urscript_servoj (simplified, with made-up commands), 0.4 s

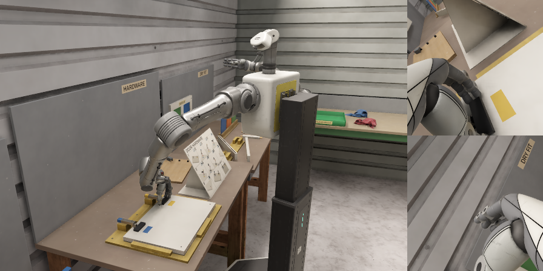R joints -2 66 35 122 -108 37 -75, 535 -382 621, 63 77 11, 78 -62 -4, 104, tips 9 -10 133, 25 112 135, 7 113 135, -11 113 131. L joints 0 87 -54 100 -41 30 71, 343 434 48, 1 1 -100, -31 95 1, 56, tips 13 -14 134, 26 -86 136, 7 -86 135, -11 -47 60. Torso joints 900. Base. Camera -648 1398 809, 59 -75 -31, -79 -61 0
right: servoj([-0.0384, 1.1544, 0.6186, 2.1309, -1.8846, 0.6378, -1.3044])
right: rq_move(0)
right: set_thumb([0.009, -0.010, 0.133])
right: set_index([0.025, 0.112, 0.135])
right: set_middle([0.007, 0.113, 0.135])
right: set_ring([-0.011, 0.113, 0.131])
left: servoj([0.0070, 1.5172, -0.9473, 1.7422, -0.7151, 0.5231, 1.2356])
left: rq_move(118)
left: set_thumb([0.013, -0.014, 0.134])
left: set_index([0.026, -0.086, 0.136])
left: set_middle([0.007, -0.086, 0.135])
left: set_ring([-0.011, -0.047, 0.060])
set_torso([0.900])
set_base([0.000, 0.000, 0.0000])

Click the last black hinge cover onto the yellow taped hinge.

left: servoj([0.0066, 1.5173, -0.9473, 1.7426, -0.7156, 0.5220, 1.2357])
left: rq_move(99)
left: set_thumb([0.012, -0.009, 0.134])
left: set_index([0.026, -0.091, 0.136])
left: set_middle([0.007, -0.091, 0.135])
set_base([0.000, 0.000, -0.0001])
